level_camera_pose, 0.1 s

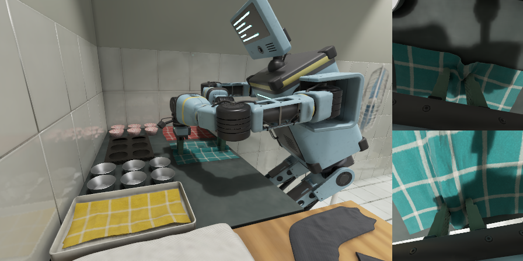R 127 344 819, -1 100 0, -28 0 96, 28. L -63 344 768, 0 100 0, -27 0 96, 27. Base. Camera 357, 1 30 95, 100 -3 0
R532586455499600500472500596028 L484586442500600500473500596027 B500500500

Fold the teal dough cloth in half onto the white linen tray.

R532587455499600500472500596018 L484587442500600500473500596018
